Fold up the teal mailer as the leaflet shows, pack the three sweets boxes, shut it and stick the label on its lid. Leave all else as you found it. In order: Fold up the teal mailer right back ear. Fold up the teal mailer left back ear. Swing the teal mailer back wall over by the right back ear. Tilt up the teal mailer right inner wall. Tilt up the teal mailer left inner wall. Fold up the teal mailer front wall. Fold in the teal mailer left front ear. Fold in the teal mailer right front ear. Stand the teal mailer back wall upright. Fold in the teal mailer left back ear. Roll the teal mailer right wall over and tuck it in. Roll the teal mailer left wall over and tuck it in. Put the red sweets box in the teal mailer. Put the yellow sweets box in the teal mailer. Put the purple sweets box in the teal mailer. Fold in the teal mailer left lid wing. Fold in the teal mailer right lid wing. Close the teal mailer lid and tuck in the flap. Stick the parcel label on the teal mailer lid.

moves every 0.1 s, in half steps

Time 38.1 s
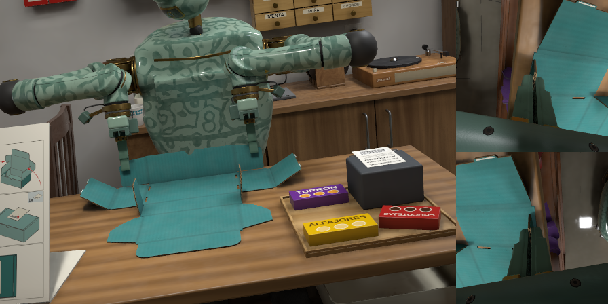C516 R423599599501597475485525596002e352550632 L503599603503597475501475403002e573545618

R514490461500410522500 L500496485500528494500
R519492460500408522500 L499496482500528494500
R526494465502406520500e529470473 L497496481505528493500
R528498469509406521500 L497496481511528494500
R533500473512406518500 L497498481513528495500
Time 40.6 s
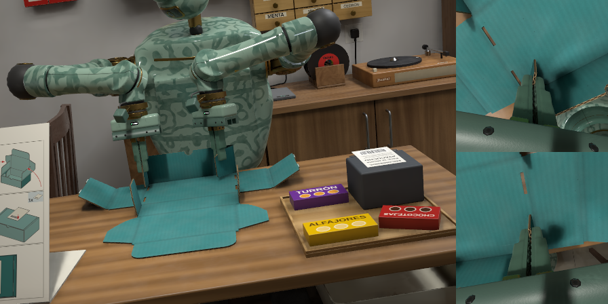C516 R436598587500599485400500496002e367539619 L481598592501599486433511574002e551530612

L482504527498578488500
L492502518499546493500
R497500501 L500500504499512497500
L512498488498462504500
L524496473498420510500
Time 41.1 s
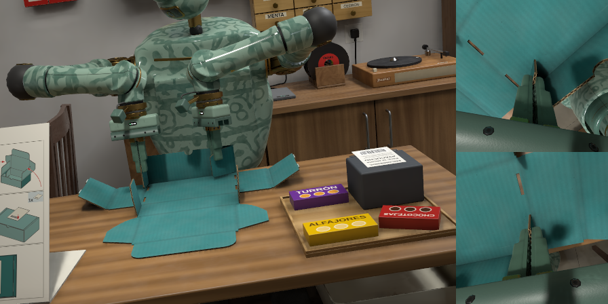C516 R435598587500599485400500498002e366539619 L480598593501599486440512579002e549528612

L537496470498394514500
R497500501500500500500 L543496475498386514500
L548498483496386514500
R497500503500500500522 L547498492497396512522
L531498498499434508500
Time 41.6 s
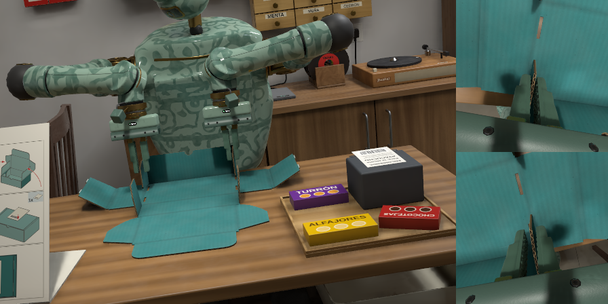C516 R435598587500599485400499499024e366539620 L491598589501599486400501497021e559534613

L514498502499474502500
hold
R500492500500500500520 L499492502499500497540
R502460494503500499500 L500462506500494500540
R502430479506498500500 L498432510501484503517
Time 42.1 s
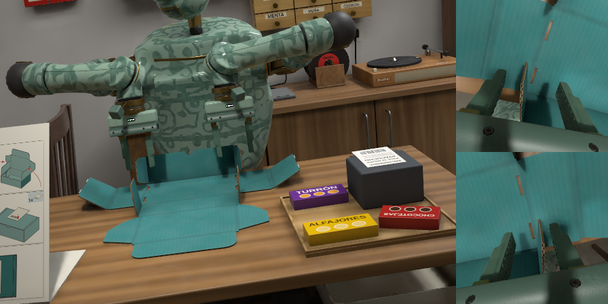C516 R435593586500599486400500498044e366538620 L492593589502599486401500489064e560532614

R504442443514496502500 L498438510504456506500
R508476404522496500500 L496466505508428508523
R507504381526496500500 L493488495510412508500
R504512382525496502500 L489494491508410508500
R502516403521498502500 L487496490504424506500
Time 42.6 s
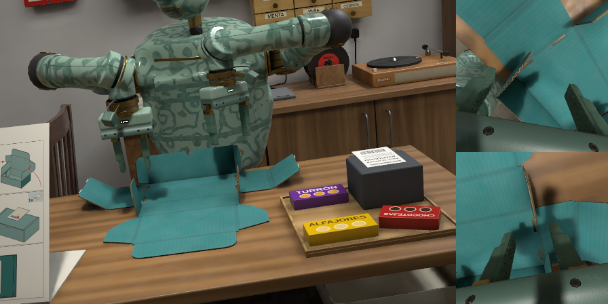C516 R437589560498600507400498495044e384534611 L490586589502600493429496429088e558531614

R500520424515500500500 L488498488503440503500
R497524434514500502500 L489500485504448502500
R498518447510500502500 L484500480505442504500
R501510472 L481502473505426504500
L479512472505422504500
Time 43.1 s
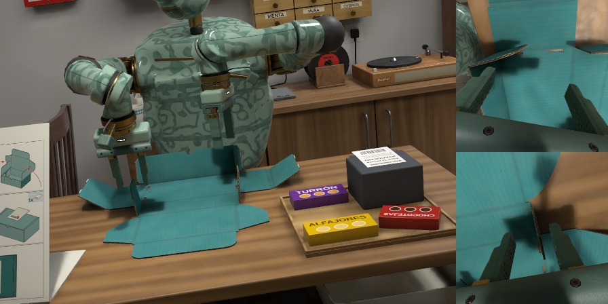C516 R437592548497599517400498495044e406538605 L486586583502600498480498402088e553534611

L481536479504436502500
R499500502500500500500 L488544486502460501500
R502500501 L497528492500482500500
hold
hold
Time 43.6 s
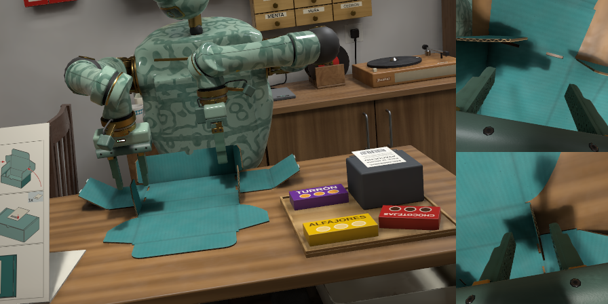C516 R437593548497599517400498495044e407538605 L484593580502600500505500400088e549540609

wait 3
L501496503
hold
hold
L499500502
hold
R499502502500500500496 L499502502
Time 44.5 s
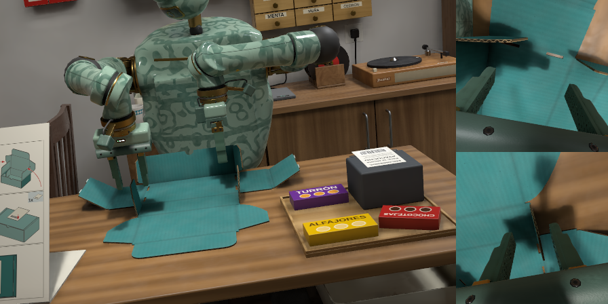C516 R437593548497599517400498495044e407539605 L484592580502600500505500400088e549539609

R497518507500502500500 L499526502500502500500
R493538512 L497554503
R491552516500502500500 L495570502500502500500
R491552516500504500460 L495568502499504502500
R495532511 L497556501
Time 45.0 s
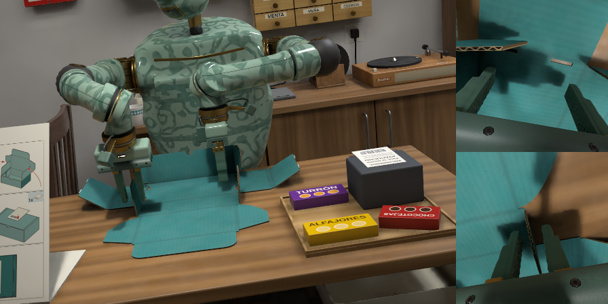C516 R435603551497599517400498497011e400543605 L483605581502600500503500400088e549547608

R498510506 L499540502
L500522500
R498506504498500499500
R500500506480498500500
R502490512461498501500
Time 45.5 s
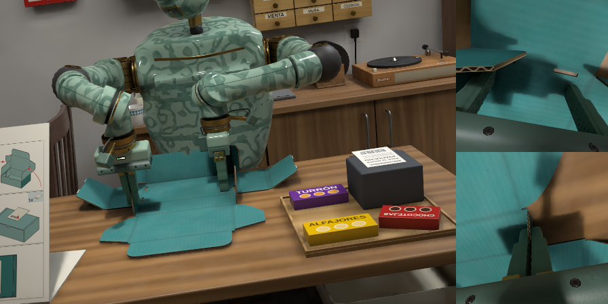C516 R435603551498599512400498498003e396543606 L483610581501600500502500400088e549550608

R500484520446498499500
R501482524442498499500
R502484527442498499500
R503486529444498498500
R502490531444498498500
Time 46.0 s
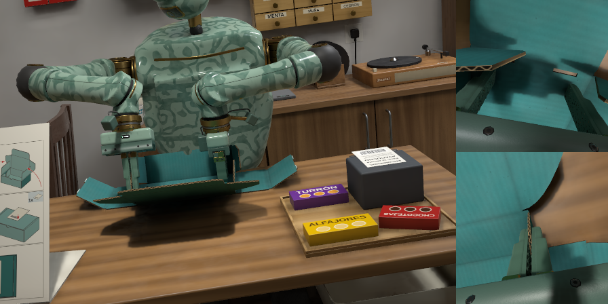C516 R435598556499592460400498498003e372540615 L483609581501600500501500400088e549550608

R502496531444496498500
R502500527457496499500
R502506520476496501500
R501510513488498502500
R501510513491498501500
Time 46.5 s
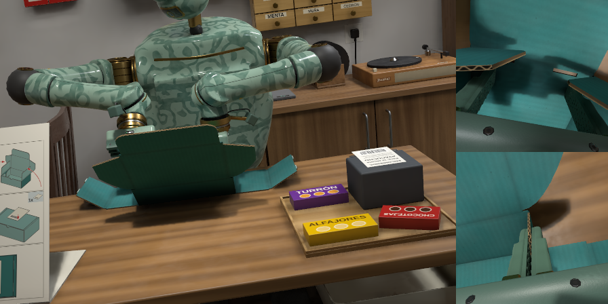C516 R435596561501572430400499497002e365542620 L483610581501600500501500400088e549550608

R505512513491498501500e503486499
R505512513491498501500e519444497
R526516515492494499500e559386488
R525518517492492499500e619330496
R503502497500500500500e512474498 L503502497500500500500
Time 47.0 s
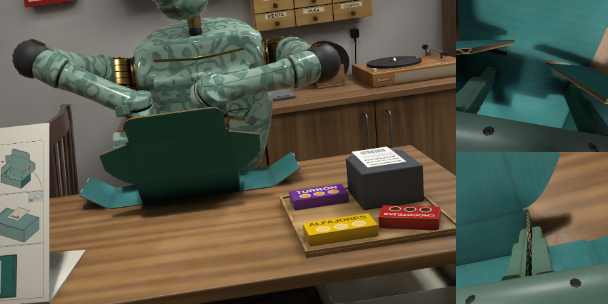C516 R437596564503561421400499496003e378520619 L483609581501600500501500400088e549550608

R489498491e440584503
Re448570504
hold
hold
hold
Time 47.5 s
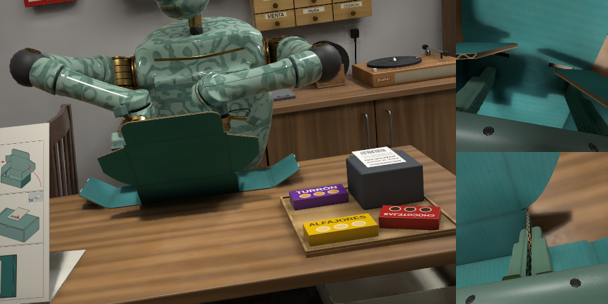C516 R437596563502564423400500497002e370531619 L483609581501600500501500400088e549550608

L499502502
Re509484499 L499504502
R500498500e516472498 L501508503
R500500504502500501500
R500504511506500500500 L502508501
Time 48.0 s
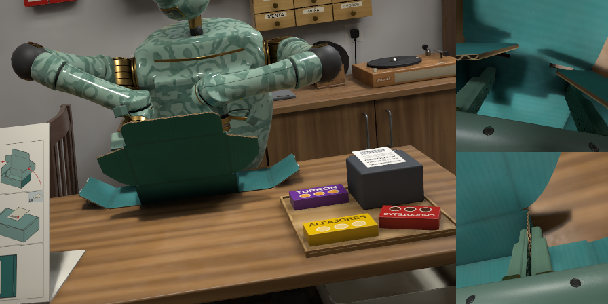C516 R436596563502564423400499497002e372527619 L483609581501600500501500400088e549550608

R499506517508500501500
R499508517510500502500 L500502500
R501508513 L500464500
R501508509506498500500 L499420502
L500392504
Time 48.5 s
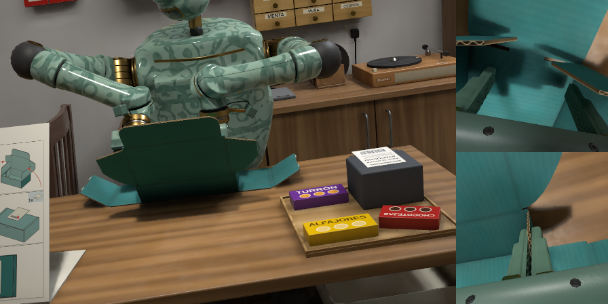C516 R436596565501567426400499498002e372526620 L483602581501600500501500400088e549546608

L507396503502500501522
L538420497504504500500
L563448494507510499500
L550474495506508500500
L520490498
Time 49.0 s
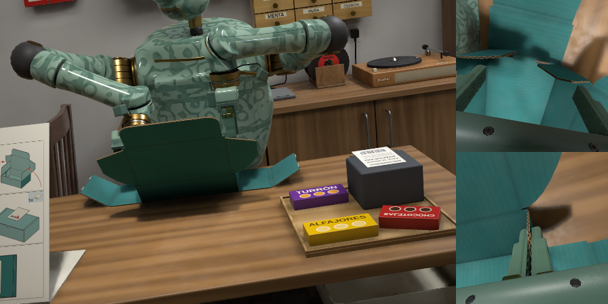C516 R436596565501568426400499498002e371527620 L492584580501600503497503400110e556534612

L502498501
hold
hold
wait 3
L498502499
hold
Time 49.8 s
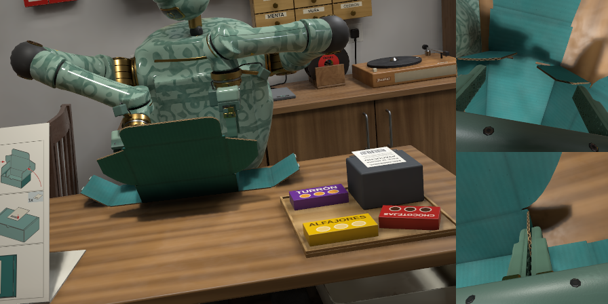C516 R436596565501568426400500498002e371527620 L493584580501600504497504400110e556534612

hold
hold
L499518497501502498500
L500536494503504499500
L500536496
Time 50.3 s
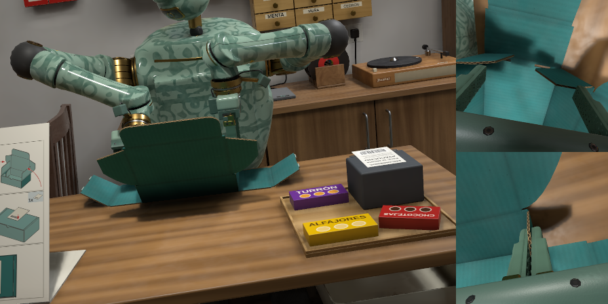C516 R436596565501568426400500498002e371527620 L492588580502600505496505400110e555536611

L501522498
L500512500
R499508502502500501528 L501514503
R499506502 L500514506
R500500506 L500514511503502499500
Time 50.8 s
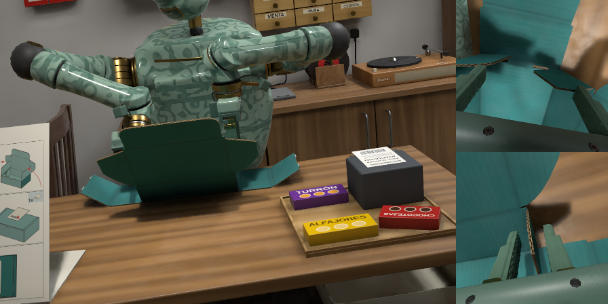C516 R436597565501568427400499498030e372527620 L492590579501600502495502400110e556538611

R500466537 L500514522504504500500
R497440568502500501470e483452534 L500514530509506499500
R479440571514500497500e458460554 L499516534513506499500
R453456554526500494500e432486569 L497518533515506500496
R426476536542500487500e410514584 L497522527520508500500
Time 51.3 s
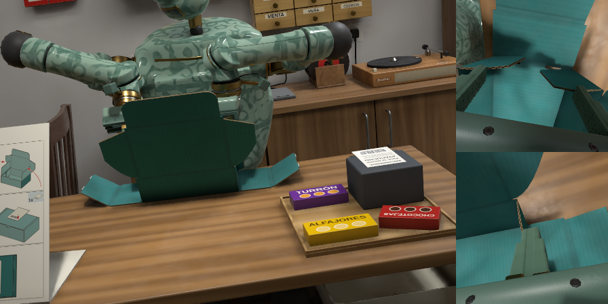C516 R429585579502577436400502498000e363520630 L492590585501600504491504401105e557538611

R412490524551498482500e413530587 L498522521524508499488
R409502516553496477500e424548578 L500524515524506499500
R410516512550492473500e439564561 L501522509520504498490
R416534510546490467500e450572551 L500522504516504498500
R420548510542488463500 L501516503
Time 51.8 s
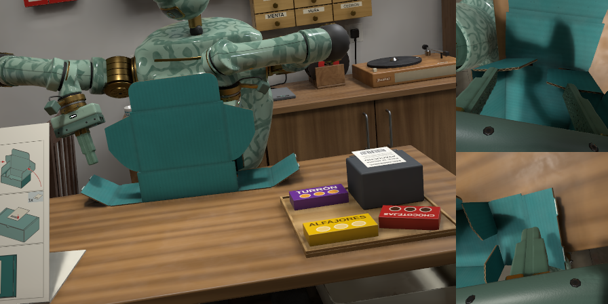C516 R406589583525594476403525499000e344533649 L491592588501599516487516402083e556539611

R422556510540486461500
R429554509535488463500
R456534506522492474500
R485512500508496490500 L501516498506500500500
hold
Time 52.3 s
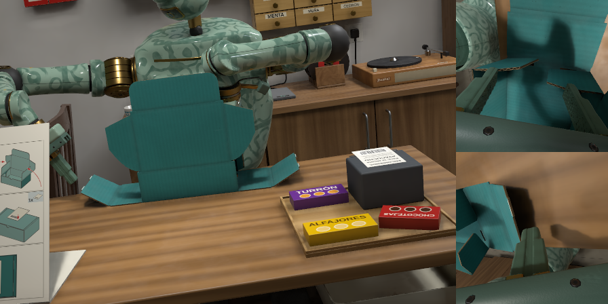C516 R394598585546589499411546500000e340542653 L491592588501599517487517402083e556540611

hold
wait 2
R502502496
R500504496
R500504496
hold
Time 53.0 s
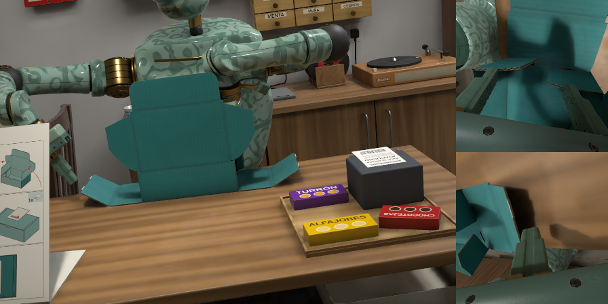C516 R394599585545589499411545500000e340542652 L491592588501599517487517402083e556540611

hold
R518534503502502501500
R536564507 L503516499503502499500
R545554506500502500500
R543520501 L503516499503504499500
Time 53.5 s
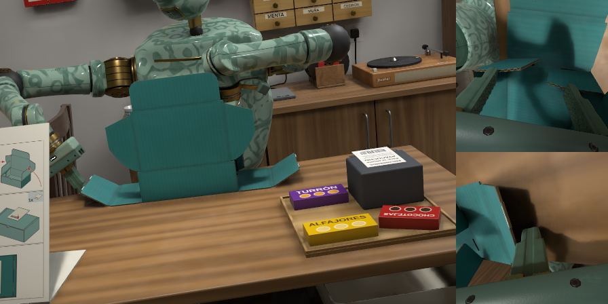C516 R401608586545589498411545501000e341544650 L491592588501599516486516402084e556540611

R538502497499500497500 L503518499498502499500
R534500497500500496500 L503520499494502500500
R540506497500500496500 L502520501496502498500
R546506498502500496500
R545492497e510488480 L500520500502500501500
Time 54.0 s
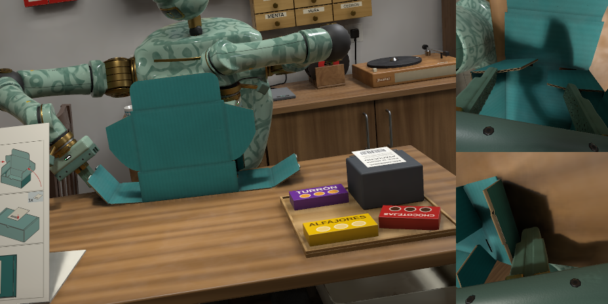C516 R411608586548588499412548501000e343544646 L492592588502599512485512402084e557539611

R532464496e509478489 L502518501
R530448495495502507500
R536442496489506517500
R540446493478510526500 L501520498500500500500
R539454490472512531516 L500520496500500500496
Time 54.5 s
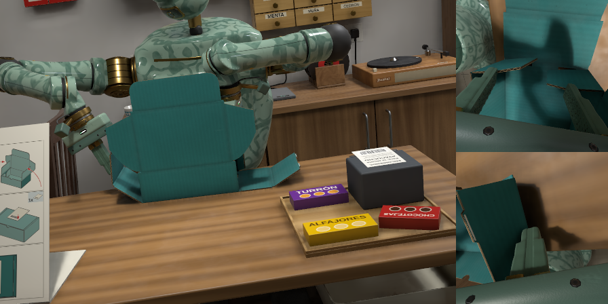C516 R419594585536592486407536501002e346536643 L492592588501599511485511402084e557539611

R535462489466512535500 L499522491498500499500
R536472487465510537523 L498524488496502500490
R538478488465508537500 L499524487491502501500
R540486488468506534522e568432457 L498524488488502502492
R541494489472504530500e575440456 L500524489488500502500
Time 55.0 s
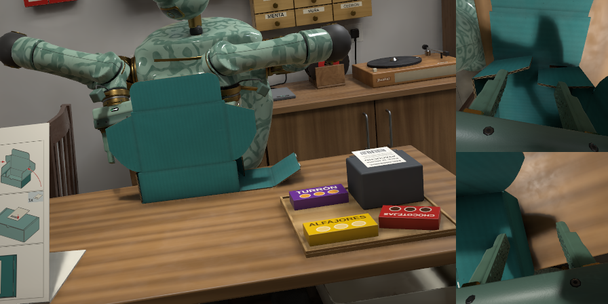C516 R429588583505589455400506501060e359520634 L491593585501600503484503401059e557539611

R541498491475502522508 L500522494491500501494
R529500493486500512500
hold
R501502498500500500500
hold
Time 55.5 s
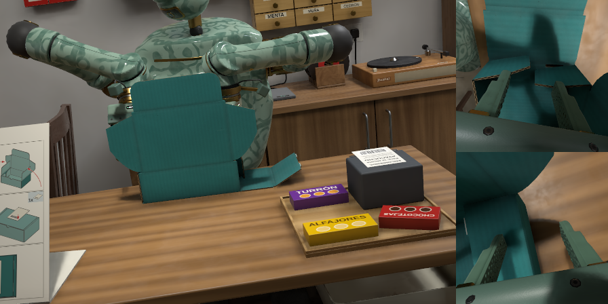C516 R433587582498585447400499502068e369514629 L491594584501600500484500401053e558540611

R501502498
hold
R503504497
R515518491500496500500
R529532484500494500500
R533532484
